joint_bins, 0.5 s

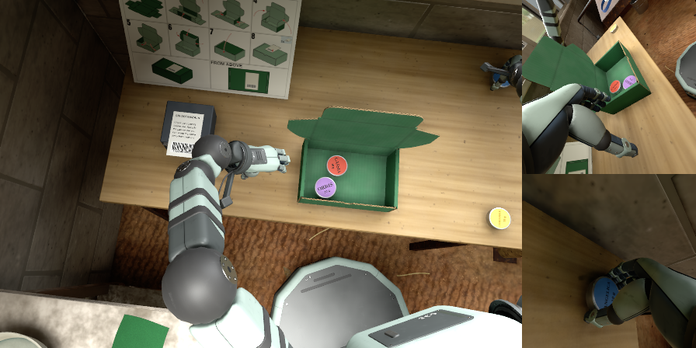R joints 101 28 -10 54 11 -11 22, 588 -562 13, 1 0 -100, 58 -82 0, 55, tips 12 4 105, 18 71 105, 3 72 106, -11 75 102. L joints 132 17 6 92 -28 -44 -84, 500 150 153, 0 0 -100, 9 100 0, 76, tips 12 5 104, 18 -84 106, 3 -84 105, -11 -84 102. Torso joints 681. Base. Camera 306 229 1040, 21 -8 -97, -31 -95 1

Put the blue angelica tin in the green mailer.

128 128 128 128 128 128 128 112 129 138 127 128 123 127 128 125 127 128 121 128 128 128 128 128 128 128 128 239 128 128 128 128 128 128 128 128 128 128 128 128 128 128 128 128
